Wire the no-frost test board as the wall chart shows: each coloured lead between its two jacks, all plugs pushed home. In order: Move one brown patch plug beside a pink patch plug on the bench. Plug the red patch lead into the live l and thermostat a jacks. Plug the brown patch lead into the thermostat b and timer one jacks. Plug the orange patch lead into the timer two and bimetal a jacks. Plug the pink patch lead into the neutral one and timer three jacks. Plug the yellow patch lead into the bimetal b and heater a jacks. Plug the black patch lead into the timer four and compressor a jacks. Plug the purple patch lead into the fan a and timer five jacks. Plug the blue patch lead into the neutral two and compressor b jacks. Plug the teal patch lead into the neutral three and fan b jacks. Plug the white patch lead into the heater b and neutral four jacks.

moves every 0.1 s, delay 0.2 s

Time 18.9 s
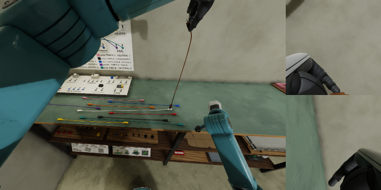C541 R602601331573567515509469595014t515527625i515567625m506544574e582609239 L541507353505585553492553416001t518465624i516442625m506455563e464504296

L500500500500499500500 B525433504
B525434505
B525435505
B524437504
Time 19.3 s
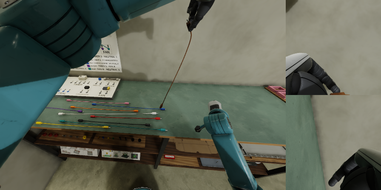C541 R602601331572567515509469595014t515527625i515567625m506544574e582609239 L541507353505585553492553416001t518465624i516442625m506455563e464504296

B522440503
B521443503
Li501506498m500500501 B520447504
B518452504
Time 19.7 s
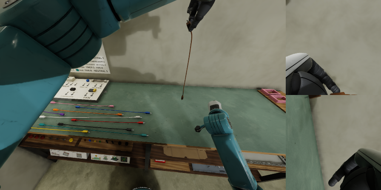C541 R602601331572567515509469595014t515527625i515567625m506544574e582609239 L541507353505585553492553416001t518465624i516442625m506455563e465504296

B516457503
B514463502
B511470502
B509476501
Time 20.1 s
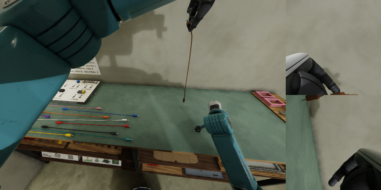C541 R602601331572567515509469595014t515527625i515567625m506544574e583609240 L541507353505585553493553416001t518465624i516442625m506455564e466504296

B507483501
B504490501
hold
hold
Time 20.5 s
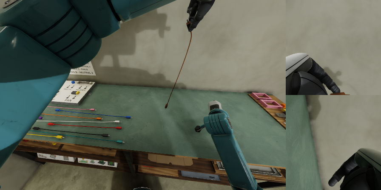C541 R601601331572567515509469595014t515527625i515567625m506544574e584609240 L541507353505585553492553416001t518465624i516442625m506455564e467504297

hold
hold
hold
hold
